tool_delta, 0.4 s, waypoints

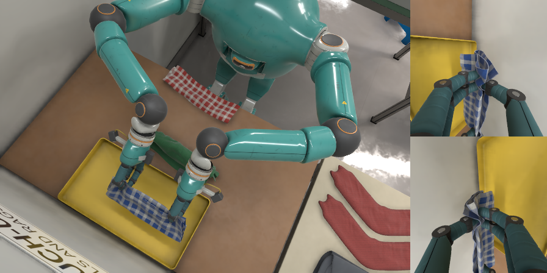R -171 705 96, -36 68 -64, 35 73 58, 0, tips 0 -6 142, 12 7 144, -12 7 144. L -34 704 17, -37 67 -65, -33 -74 -58, 0, tips 0 8 143, 12 -6 144, -12 -5 144. Base. Camera 1669, 6 95 32, 100 -7 0

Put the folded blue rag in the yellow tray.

R500500499500500500500t500517490i500486493m500485493 L500500499500500500500t500480489i500513493m500513493 B526475500
